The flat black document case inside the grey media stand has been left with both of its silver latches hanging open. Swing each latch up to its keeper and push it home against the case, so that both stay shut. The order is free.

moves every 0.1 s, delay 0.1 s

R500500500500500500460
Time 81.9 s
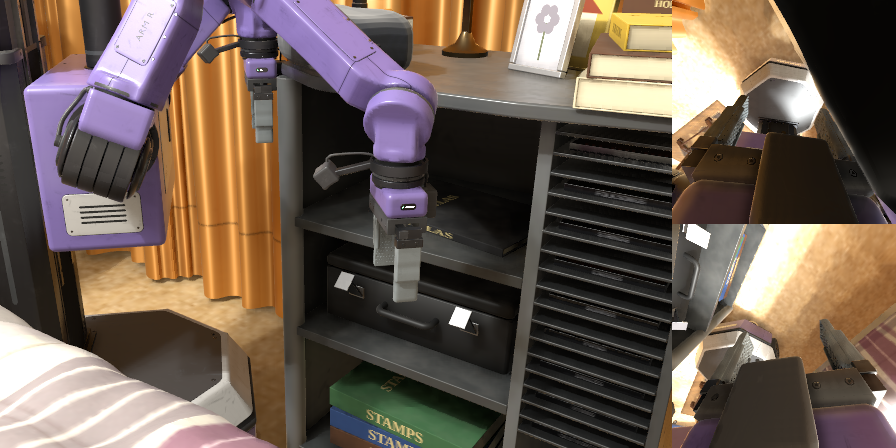C522 R518601443500600500516500401094e456501479 L468577538500600500516500401094e447518619

R504511503497498495460
R511527506492496486460e497500504
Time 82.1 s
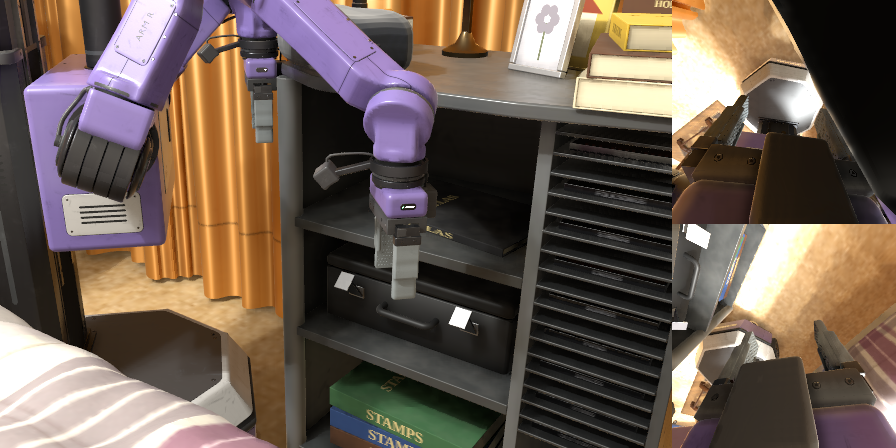C522 R518601443500600500516500401064e456501479 L468577538500600500516500401094e447518619

R515539510489495478460e497500504
R517542511489496473460
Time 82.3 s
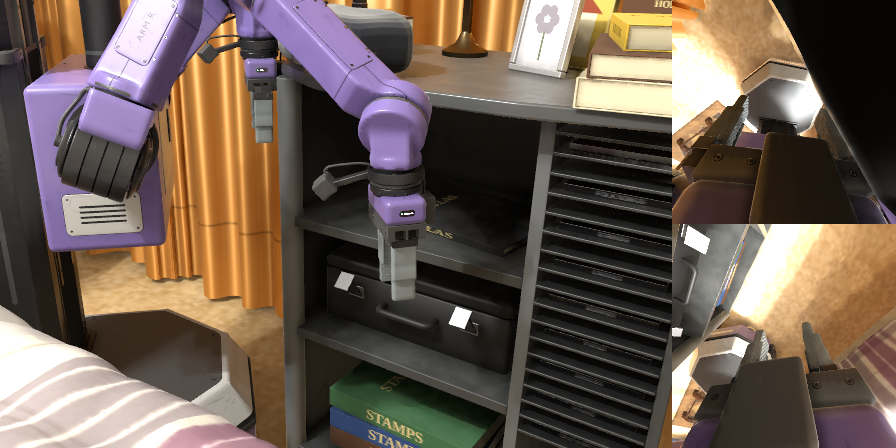C522 R521607445511599494519492402018e456502480 L468577538500600500516500401094e447519619

R515537510491498473482
R513531509493499474500
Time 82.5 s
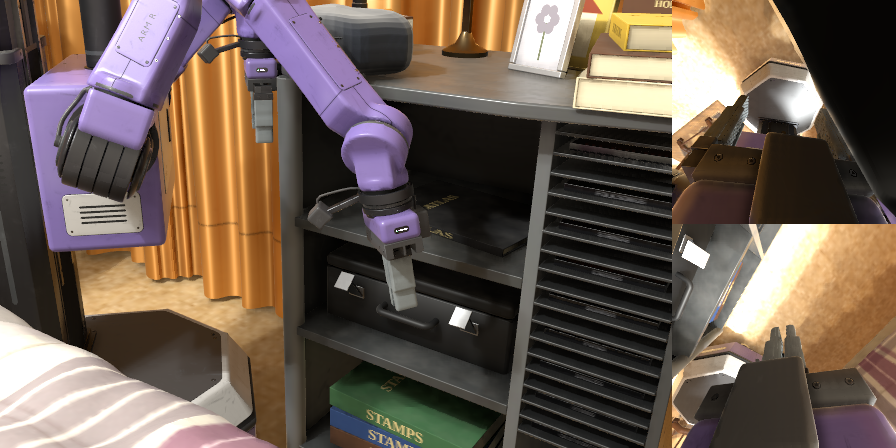C522 R523612446522597490519486403000e456502480 L468577538500600500516500401094e447519619

R511526508496500476500
R509522507498500477500
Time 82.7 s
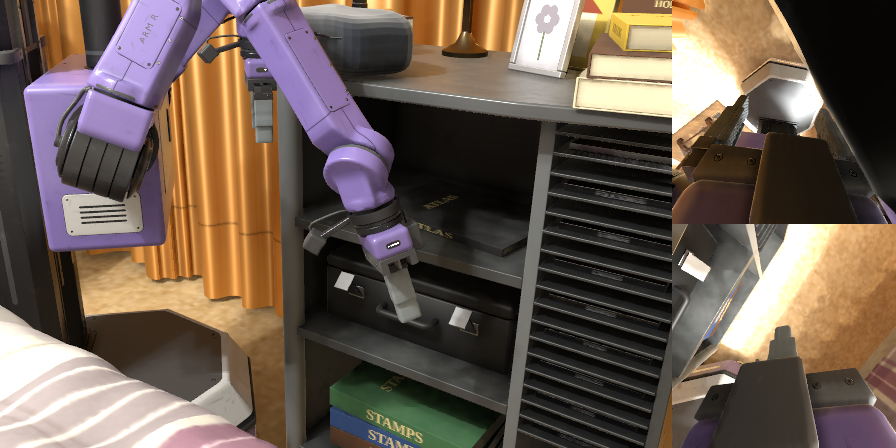C522 R525619448538591486516479404000e457501473 L468577538500600500516500401094e447518619

R508520508500500477500
R509519509501499476500
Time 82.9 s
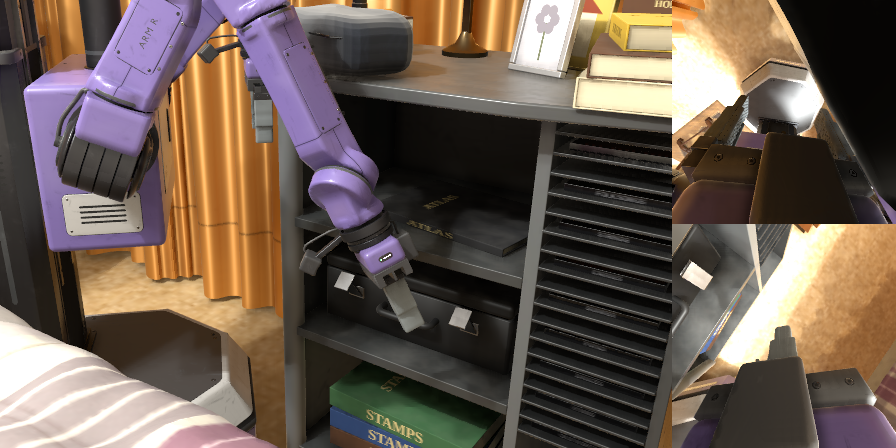C522 R527622449549586486513476404000e460501460 L468577538500600500516500401094e447519619

R510519511503498474500
R510518512505497473500
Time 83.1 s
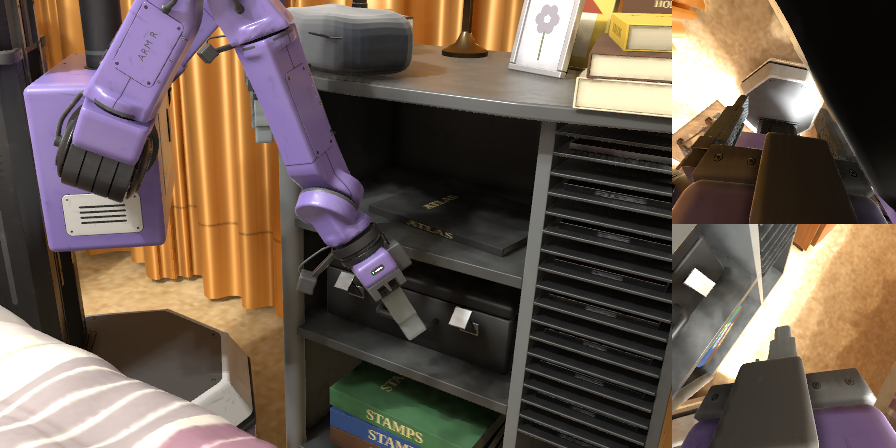C522 R528625450557581486512475404000e462502453 L468577538500600500516500401094e447519619

R510518513508496472500
R509517513510494472500
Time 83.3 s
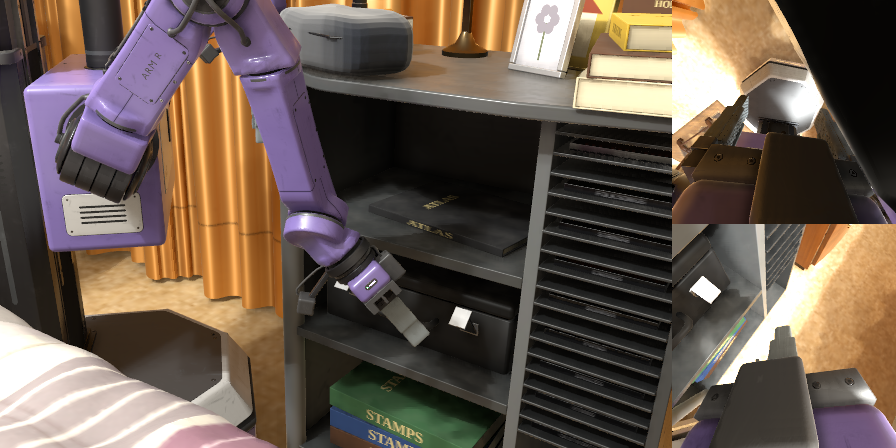C522 R530628452571570490510476403000e469512437 L468577538500600500516500401094e447519619

R509517514513491472500
R508517515514488473500
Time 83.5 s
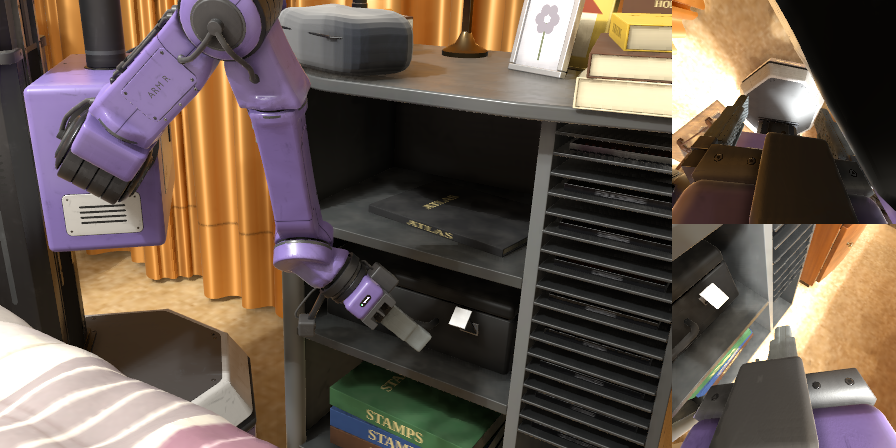C522 R531631453579561494510479403000e471516433 L468577538500600500516500401094e447519619

R506517515516485475500
R505517515517482476500e514561466
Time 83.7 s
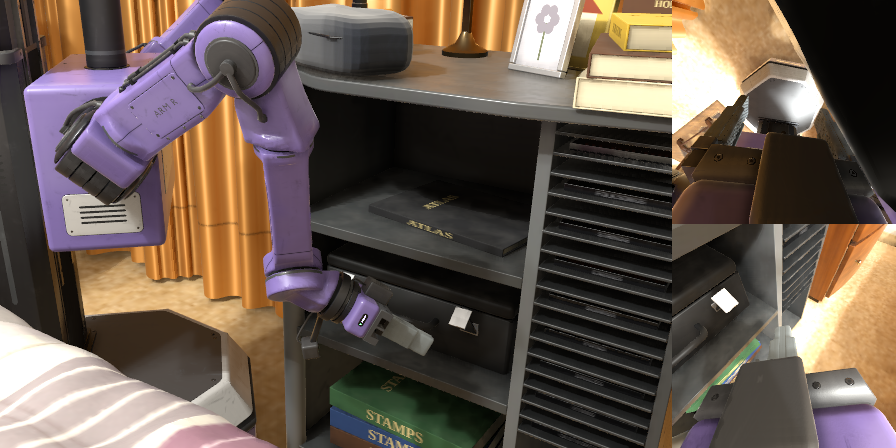C522 R532633456587549504513484402000e476525428 L468577538500600500516500401094e447519619

R503516514518479478500
R501515513518476480500
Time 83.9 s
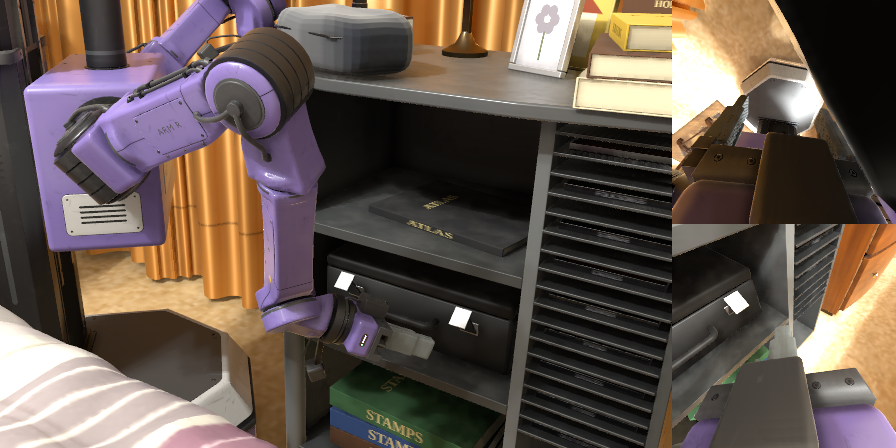C522 R533636458591537517521491403000e479534423 L468577538500600500516500401094e447518619

R498512510514479485500
hold
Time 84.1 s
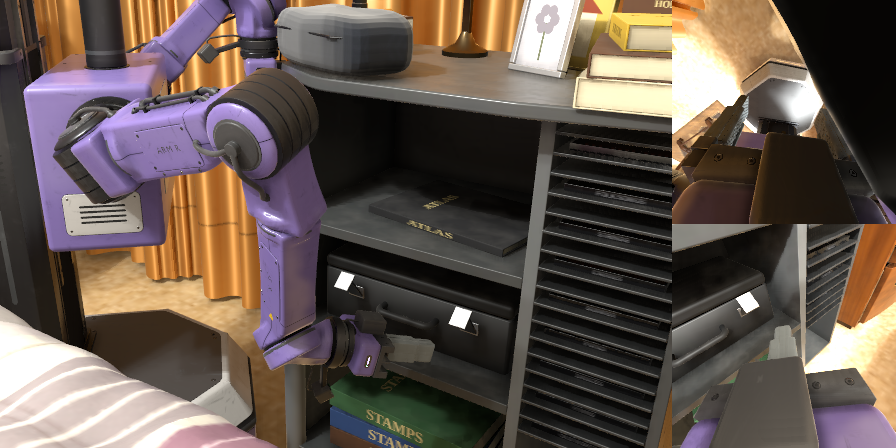C522 R534638461592524531533497406000e480543418 L468577538500600500516500401094e447518619

hold
hold
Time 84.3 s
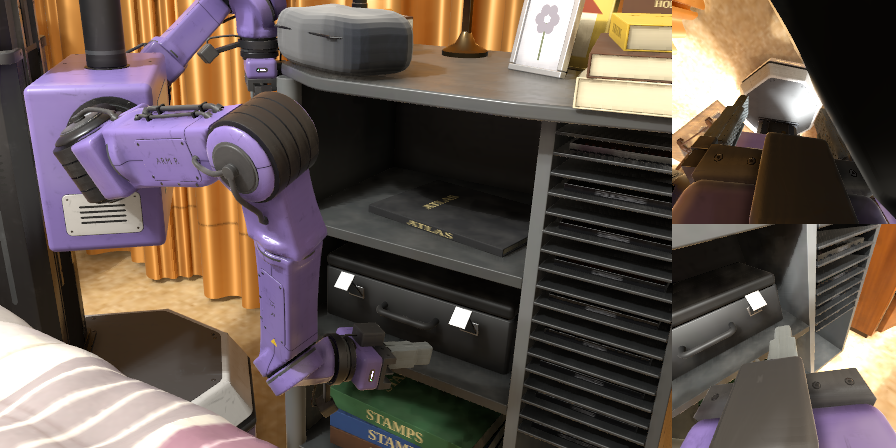C522 R533640461590519539540500408000e480549416 L468577538500600500516500401094e447518619

hold
hold
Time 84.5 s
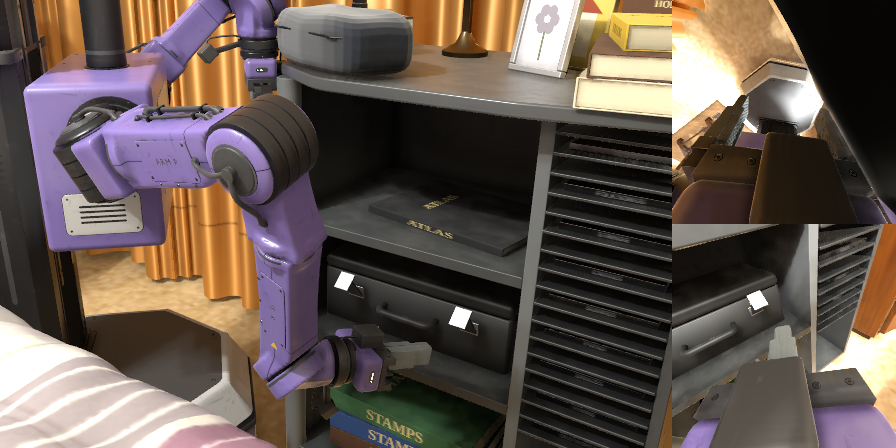C522 R533640462590518540541500409000e480549416 L468577538500600500516500401094e447518619

R511510511
R523518522
R532521534500501500500
